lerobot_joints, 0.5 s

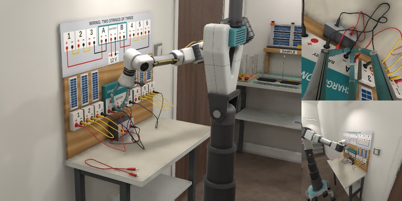R joints 62 39 -80 108 50 -82 -22, 618 -130 972, 31 0 -95, -2 100 0, 3, tips 0 -12 199, 4 2 199, -5 5 199. Torso joints 513. Base. Camera -625 1631 1631, 49 -83 -27, -86 -51 0
{"j1.pos": 61.6, "j2.pos": 38.9, "j3.pos": -80.4, "j4.pos": 107.9, "j5.pos": 49.8, "j6.pos": -81.7, "j7.pos": -22.1, "grip.pos": 2, "thumb_x.pos": 0.0, "thumb_y.pos": -12.1, "thumb_z.pos": 198.9, "index_x.pos": 3.8, "index_y.pos": 2.2, "index_z.pos": 198.6, "middle_x.pos": -5.4, "middle_y.pos": 4.6, "middle_z.pos": 198.7, "t1.pos": 512.9, "forward.pos": 0.0, "left.pos": 0.0, "turn_left.pos": 0.0}

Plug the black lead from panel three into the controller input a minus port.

{"j1.pos": 49.4, "j2.pos": 44.8, "j3.pos": -85.8, "j4.pos": 116.8, "j5.pos": 9.7, "j6.pos": -72.5, "j7.pos": -6.8, "grip.pos": 7, "thumb_x.pos": 0.0, "thumb_y.pos": -12.1, "thumb_z.pos": 199.9, "index_x.pos": 11.0, "index_y.pos": 6.5, "index_z.pos": 199.5, "middle_x.pos": -10.5, "middle_y.pos": 5.6, "middle_z.pos": 199.7, "t1.pos": 512.9, "forward.pos": 0.0, "left.pos": 0.1, "turn_left.pos": 0.0}
